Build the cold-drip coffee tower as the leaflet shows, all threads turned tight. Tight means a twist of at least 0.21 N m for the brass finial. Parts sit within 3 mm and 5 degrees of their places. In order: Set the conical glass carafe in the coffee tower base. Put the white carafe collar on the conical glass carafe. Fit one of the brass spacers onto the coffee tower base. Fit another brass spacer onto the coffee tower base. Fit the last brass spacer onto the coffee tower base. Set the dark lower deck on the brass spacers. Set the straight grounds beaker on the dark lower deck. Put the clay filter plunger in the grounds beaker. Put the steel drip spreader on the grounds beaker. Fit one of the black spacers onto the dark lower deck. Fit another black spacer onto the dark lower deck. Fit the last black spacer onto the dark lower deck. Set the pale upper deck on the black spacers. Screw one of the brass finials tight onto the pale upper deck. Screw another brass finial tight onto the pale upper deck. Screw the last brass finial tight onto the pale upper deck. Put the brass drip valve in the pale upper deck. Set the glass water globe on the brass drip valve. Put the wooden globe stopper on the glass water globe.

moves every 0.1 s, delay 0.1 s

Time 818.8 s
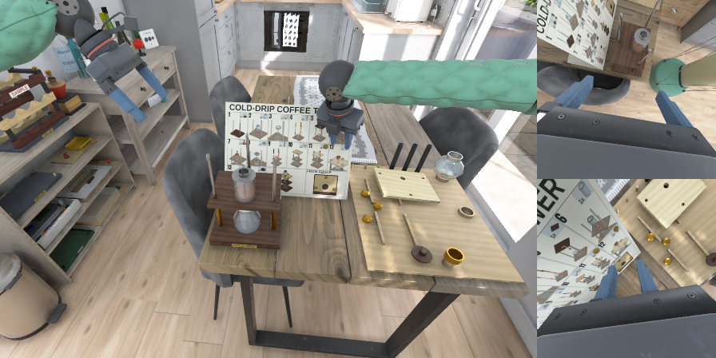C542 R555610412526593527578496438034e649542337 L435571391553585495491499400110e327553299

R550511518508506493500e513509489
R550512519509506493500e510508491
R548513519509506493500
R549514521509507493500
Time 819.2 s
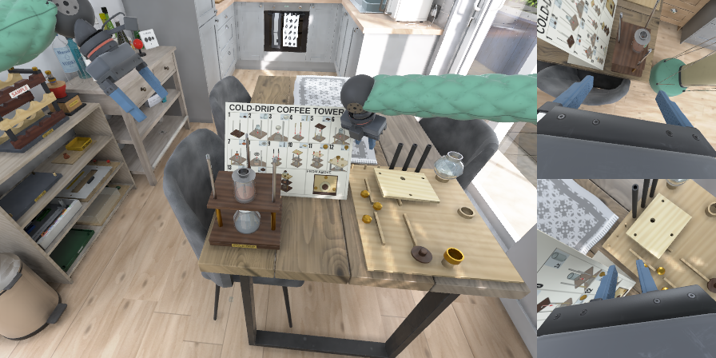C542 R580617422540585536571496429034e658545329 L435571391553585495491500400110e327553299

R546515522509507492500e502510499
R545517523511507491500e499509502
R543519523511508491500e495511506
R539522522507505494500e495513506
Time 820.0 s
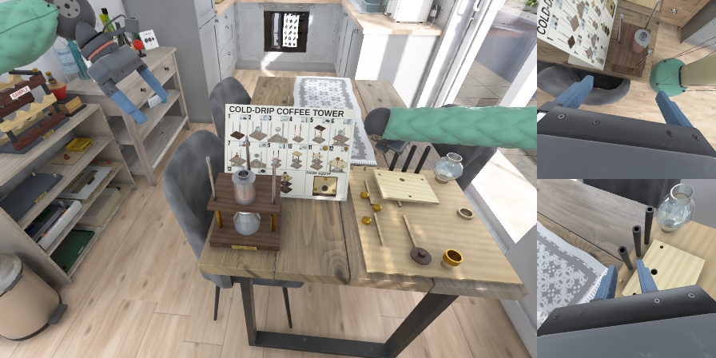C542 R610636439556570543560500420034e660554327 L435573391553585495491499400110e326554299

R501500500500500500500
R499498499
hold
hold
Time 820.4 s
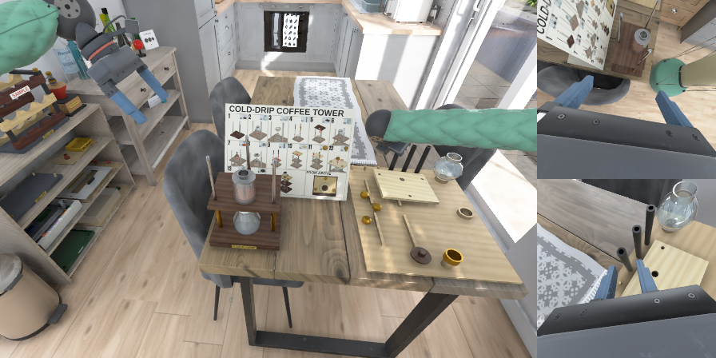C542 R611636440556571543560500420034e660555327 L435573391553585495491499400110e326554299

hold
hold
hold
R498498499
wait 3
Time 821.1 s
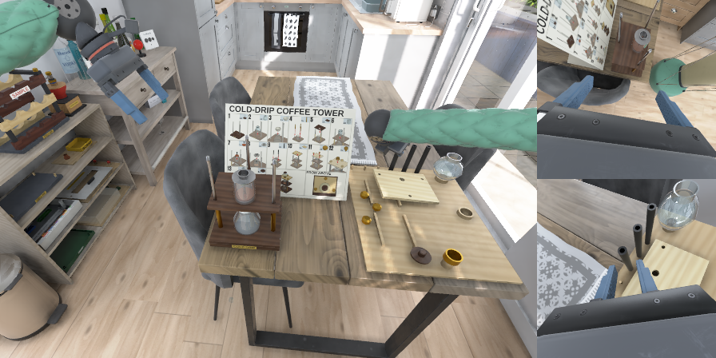C542 R610636440556571543560500420034e660555327 L435573391553585495491499400110e326554299

R501500500
R503502502
R506506505
R509510508
R510512508
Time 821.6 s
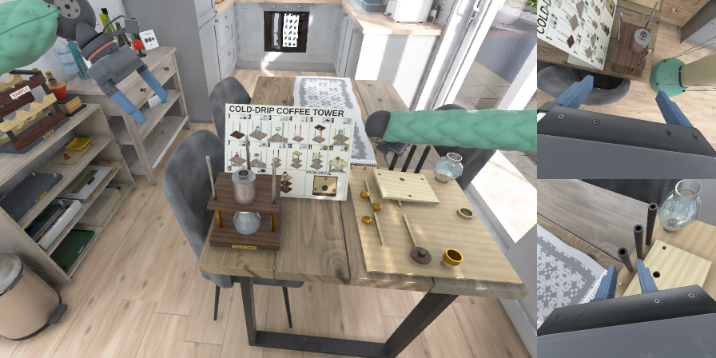C542 R612638441556571543560500420034e660555327 L435573391553585495491499400110e326554299

R510511507
R508508505
R504504502
hold
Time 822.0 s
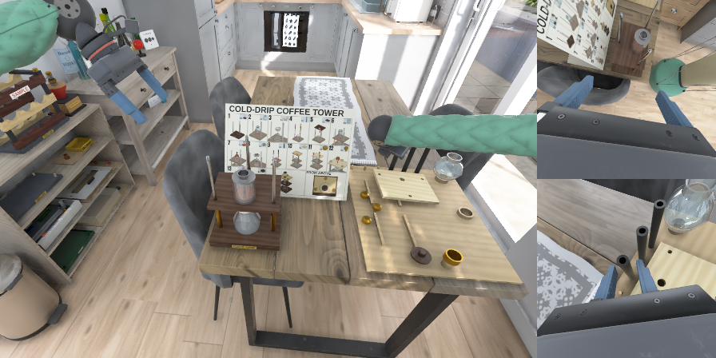C542 R616643444556571543560500420034e659558328 L435573391553585495491499400110e326554299

hold
R500498499500500500476
hold
hold
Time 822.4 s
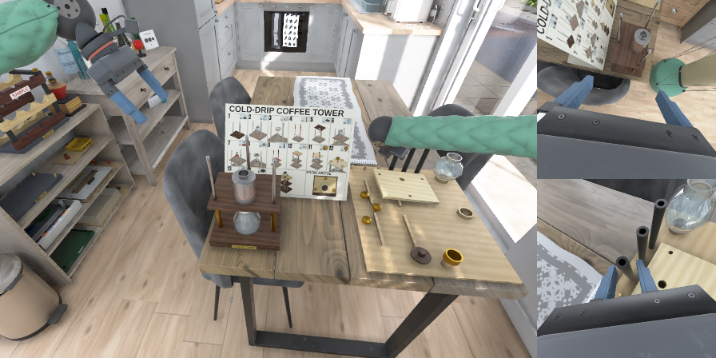C542 R616644445556571543560500420032e659558328 L435573391553585495491500400110e326554299

hold
R499498499
hold
R499498499500500500495
R500498499500500500504
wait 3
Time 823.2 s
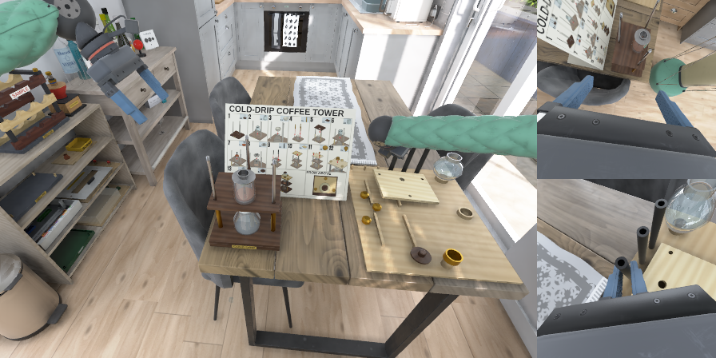C542 R616644445556571543560500420015e659558328 L435573391553585495491499400110e326554299

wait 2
R499490499
R499482499e496493505
R498476498
R496474497
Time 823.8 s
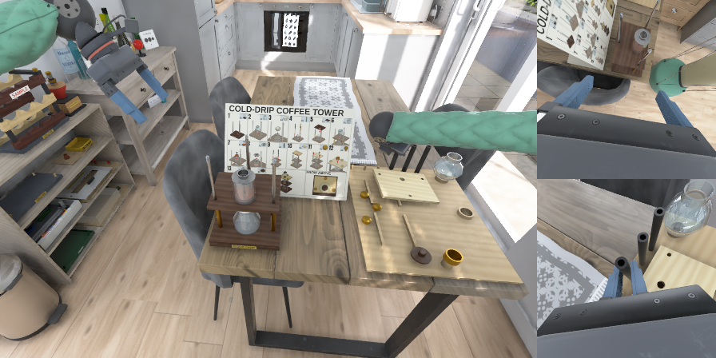C542 R616638445557571543560500420015e660555327 L435572391553585495491499400110e326554299

R490474494
R482475489500498500500
R473474485500495500500e497491503
R465470481500493500500e496489504
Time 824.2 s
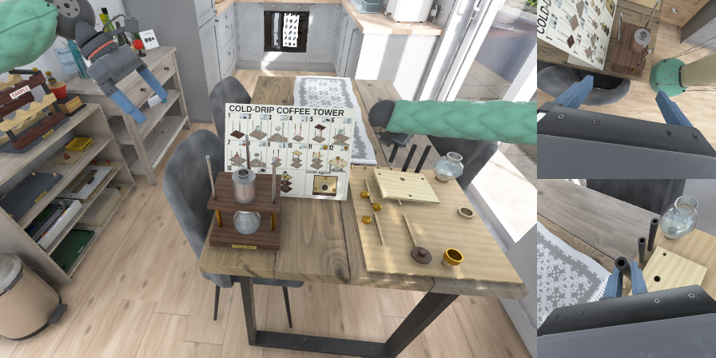C542 R608627441555571545563500423015e661551326 L435572391553585495491499400110e326554299

R461468479500493500500e495489505
R459468478500493500500e494490506
R457469477500493500500e492490508
R458471478500493500500e490490510
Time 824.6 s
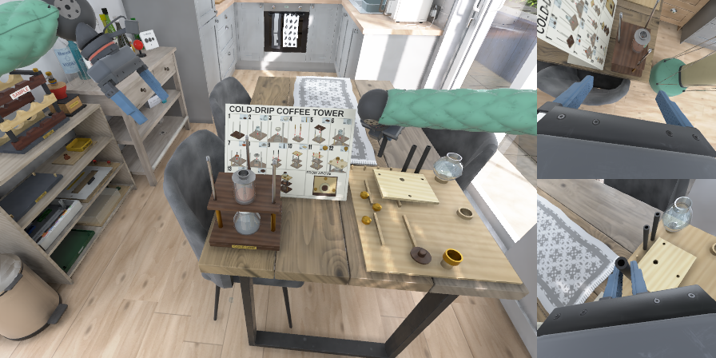C542 R594616433550571550571500429015e661548326 L435573391553585495491499400110e326554299

R457470480500493500500e488489512
R457471481500493500500e484489515
R456472481500493500500e483489516
R455472482500493500500e480489518
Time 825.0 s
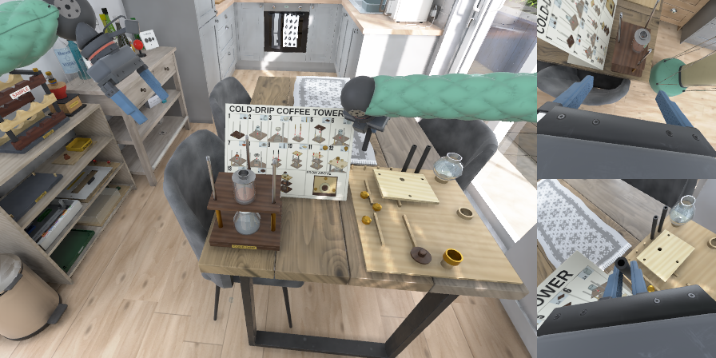C542 R575604424544570555578500437015e658542329 L435573391553585495491499400110e326554299

R454472483500492500500e478489519
R453473485500492500500e476489520
R452474486500492500500e474488521
R451475487500492500500e472489522
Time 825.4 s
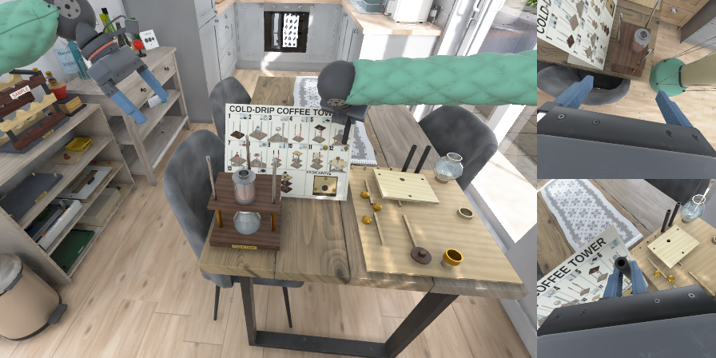C542 R555592418538570560584500446015e651536335 L435573391553585495491499400110e327554299

R450476487499492500500e469489523
R450476488500492500500e468487522
R450477487500492501500e466487521
R450478486500491500500e467489520
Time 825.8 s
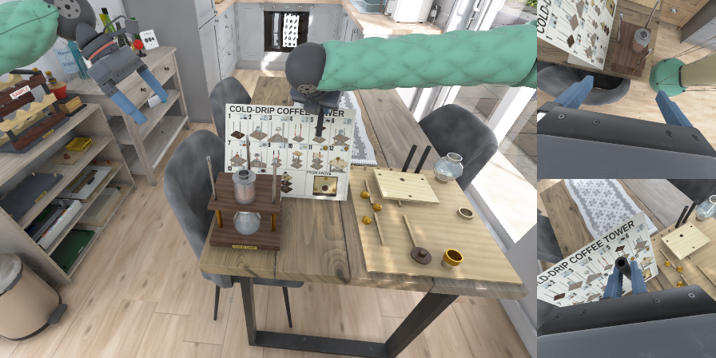C542 R533583412531570564590500457015e639530343 L435573391553585495491499400110e327554299

R451480486500491500500e466490519
R450480485500491500500e464490519
R450483484500491501500e464492518
R449484484500490501500e463492517
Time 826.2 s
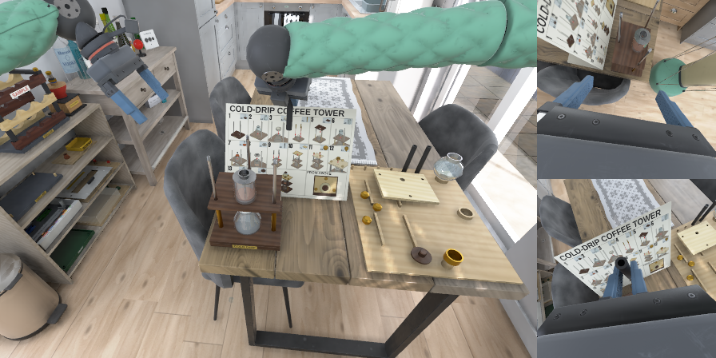C542 R511575406522571567595499469015e625524350 L435573391553585495491499400110e327554299

R450487483500489500500e462495516
R454490484500490500500e466497514
R465496487501493501500e472499511
R481501492e481502508
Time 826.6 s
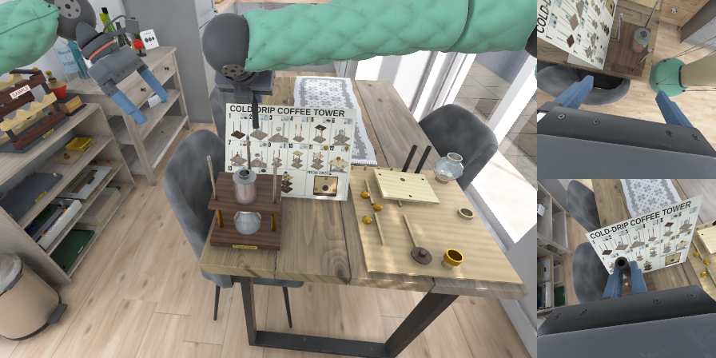C542 R489570399511570570599500484015e609519357 L435573391553585495491499400110e328554299

R492504496e490506506
R499504498e493509505
R501504499e496508504
R501502499
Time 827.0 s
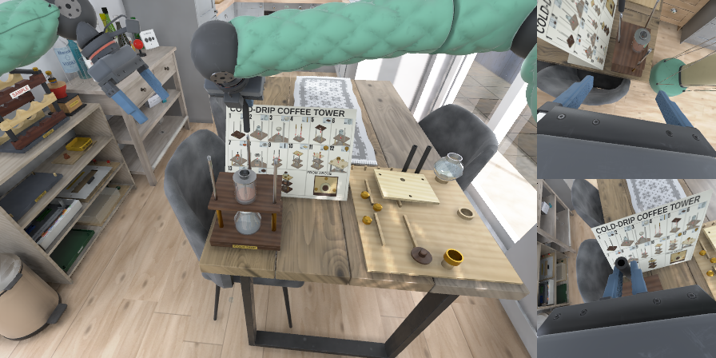C542 R486572398511570570599500485015e606520358 L435573391553585495491499400110e327554299

hold
hold
hold
hold
R502499499
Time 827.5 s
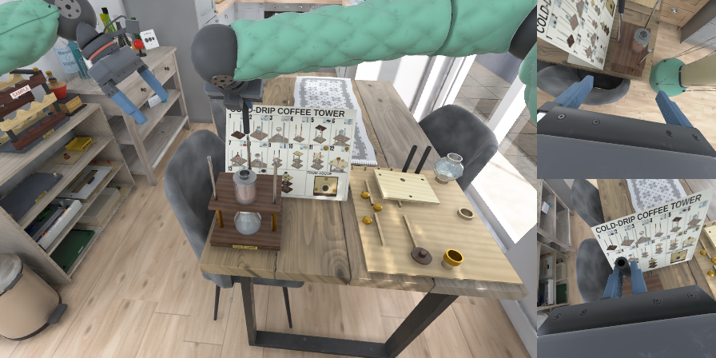C542 R486573398511570570599500485015e606520358 L435573391553585495491500400110e327554299

hold
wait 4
R502498499
R503498499
hold
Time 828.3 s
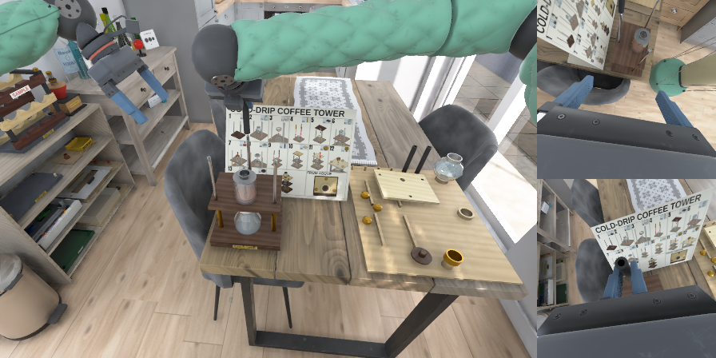C542 R487573399511570570599500485015e607520358 L435573391553585495491500400110e327554299

hold
R501499498
hold
hold
hold
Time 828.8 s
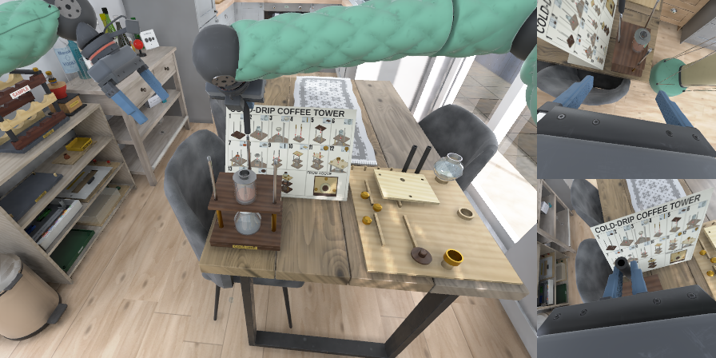C542 R487573398511570570599500485015e607520358 L435573391553585495491500400110e327554299

hold
R501500499499500500500
R501502498499500499500
R501503498
R501504498
R501504499
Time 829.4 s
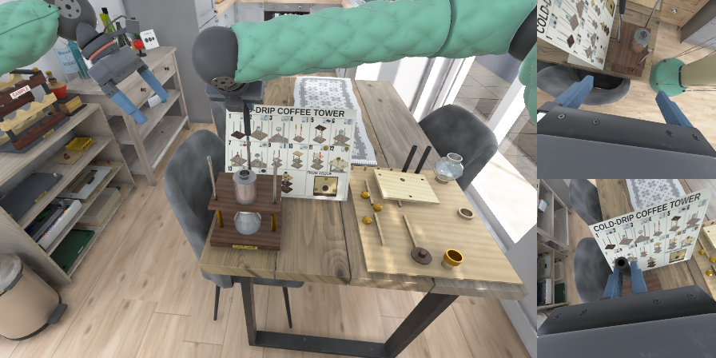C542 R487575398511571570599499485015e606521359 L435573391553585495491500400110e327554299

R501503499
R501502499
hold
hold
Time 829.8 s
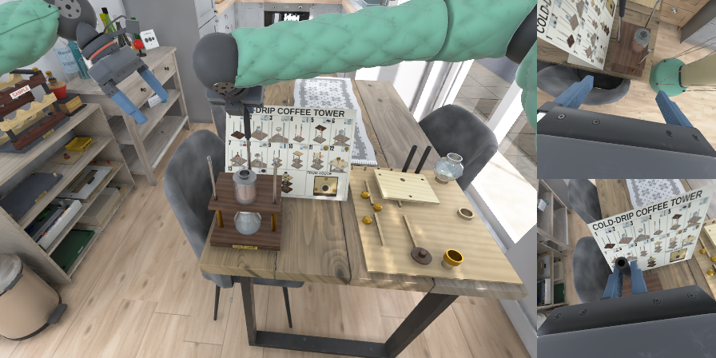C542 R487576398511571570599499485015e606522359 L435573391553585495491499400110e327554299

hold
R501504498
R501513499
R501525499e497515505
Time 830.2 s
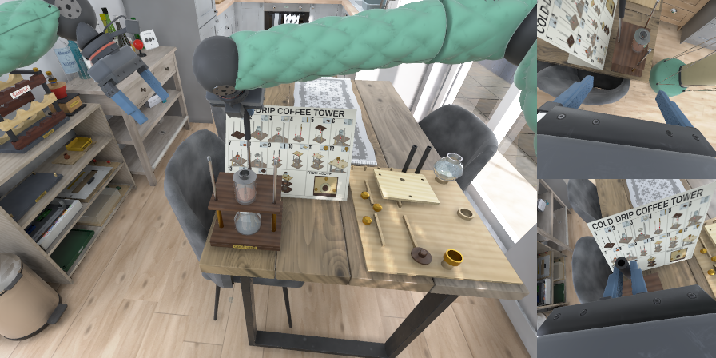C542 R487578398511571570599499485015e606523359 L435573391553585495491500400110e327554299

R501540499e495523507
R501546500e496528508
R501542499e495528508
R501540498e495527507
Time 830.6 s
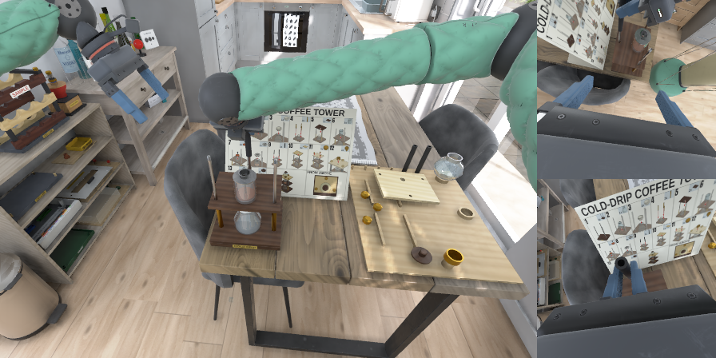C542 R487594398511571570599499485015e605529361 L435573391553585494491499400110e327554299

R501538498e495524506
R501529498
R501518498
R501509498
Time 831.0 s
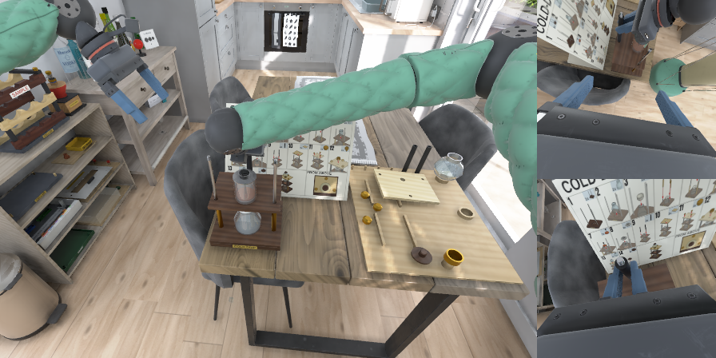C542 R487609398511571570599499485015e603538363 L435572391553585495491500400110e327554299

R500502498500500500515
R500499498
hold
R501498500
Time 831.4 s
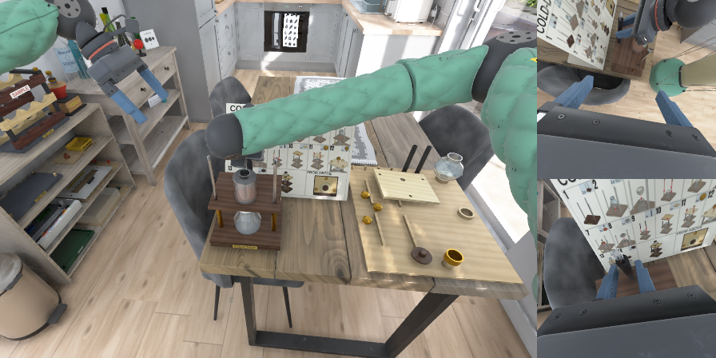C542 R487611398511571569599499485030e603540364 L435572391553585495491500400110e327554299

hold
hold
hold
R500492493
R500485486
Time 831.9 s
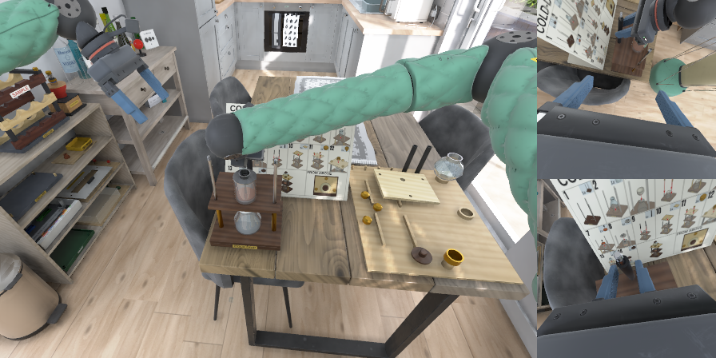C542 R487611398511571569599499485030e603540364 L435573391553585495491499400110e327554299

R501476478e499489499
R505471473500500500504e503484497
R519470476e516487492
R534476484500502500500e532490487
